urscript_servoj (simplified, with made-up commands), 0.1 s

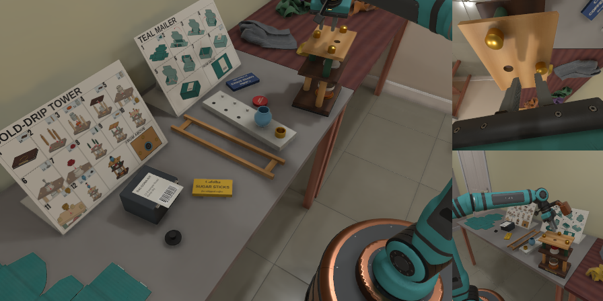R joints 23 -5 98 -23 71 54, 593 -310 293, 12 -45 -89, 95 31 -3, 26. Camera 209 736 821, 42 -55 -72, -80 -60 0
servoj([0.3947, -0.0837, 1.7062, -0.3996, 1.2349, 0.9383])
rq_move(196)

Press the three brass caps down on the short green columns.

servoj([0.4402, -0.0914, 1.6752, -0.2063, 1.3418, 0.7254])
rq_move(255)
